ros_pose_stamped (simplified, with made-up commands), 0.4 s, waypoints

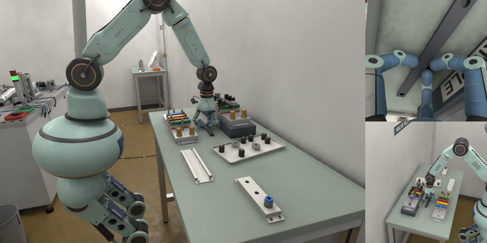R 451 -2 2, 0 0 -100, 100 -5 0, 18, tips 0 -22 132, 12 8 131, -11 8 131. Base. Camera 125 -886 390, 22 91 -35, 97 -25 -4
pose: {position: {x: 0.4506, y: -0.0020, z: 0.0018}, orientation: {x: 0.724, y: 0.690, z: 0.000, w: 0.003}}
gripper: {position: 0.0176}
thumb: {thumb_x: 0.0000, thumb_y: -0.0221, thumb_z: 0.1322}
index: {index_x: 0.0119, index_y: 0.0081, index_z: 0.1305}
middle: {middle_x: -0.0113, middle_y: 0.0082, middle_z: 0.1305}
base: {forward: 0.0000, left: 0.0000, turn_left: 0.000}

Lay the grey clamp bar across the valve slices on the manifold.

pose: {position: {x: 0.4334, y: 0.0045, z: 0.0596}, orientation: {x: 0.720, y: 0.694, z: 0.010, w: 0.012}}
gripper: {position: 0.0026}
thumb: {thumb_x: 0.0000, thumb_y: -0.0182, thumb_z: 0.1304}
index: {index_x: 0.0108, index_y: 0.0057, index_z: 0.1292}
middle: {middle_x: -0.0100, middle_y: 0.0055, middle_z: 0.1293}
base: {forward: 0.0000, left: -0.0001, turn_left: 0.000}
